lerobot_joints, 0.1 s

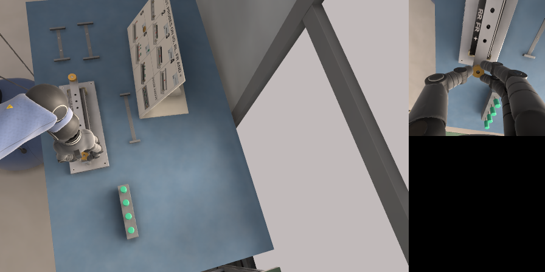R joints 122 60 -123 121 -79 11 120, 624 -397 963, -1 0 -100, 89 47 -1, 13, tips 0 -19 176, 15 16 177, -15 17 177. Torso joints 650. Base. Camera 876 -682 2002, 13 36 -93, 99 6 16
{"j1.pos": 121.9, "j2.pos": 60.0, "j3.pos": -122.5, "j4.pos": 121.4, "j5.pos": -78.8, "j6.pos": 10.9, "j7.pos": 120.2, "grip.pos": 9, "thumb_x.pos": 0.0, "thumb_y.pos": -18.9, "thumb_z.pos": 176.0, "index_x.pos": 15.2, "index_y.pos": 15.9, "index_z.pos": 176.8, "middle_x.pos": -15.2, "middle_y.pos": 17.3, "middle_z.pos": 176.7, "t1.pos": 650.0, "forward.pos": 0.0, "left.pos": 0.0, "turn_left.pos": 0.0}

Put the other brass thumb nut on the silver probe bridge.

{"j1.pos": 121.4, "j2.pos": 60.1, "j3.pos": -121.8, "j4.pos": 121.4, "j5.pos": -79.0, "j6.pos": 10.9, "j7.pos": 144.3, "grip.pos": 0, "thumb_x.pos": 0.0, "thumb_y.pos": 3.7, "thumb_z.pos": 165.7, "index_x.pos": 15.2, "index_y.pos": -2.7, "index_z.pos": 168.4, "middle_x.pos": -15.2, "middle_y.pos": 0.9, "middle_z.pos": 170.0, "t1.pos": 650.3, "forward.pos": 0.0, "left.pos": 0.0, "turn_left.pos": 0.0}
